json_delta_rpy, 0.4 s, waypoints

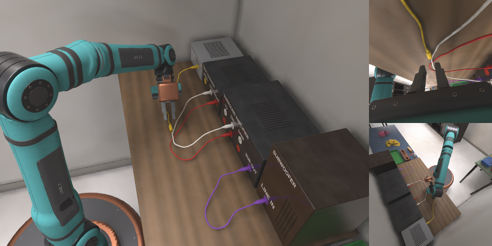R 388 376 837, 10 -60 -80, 99 17 0, 21. Camera 435 -369 1580, 1 69 -72, 100 -2 0

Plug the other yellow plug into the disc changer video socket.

{"arm": {"position": {"x": 1.7, "y": -5.0, "z": -20.4}, "rotation": {"roll": -0.1, "pitch": 0.1, "yaw": 0.0}}}
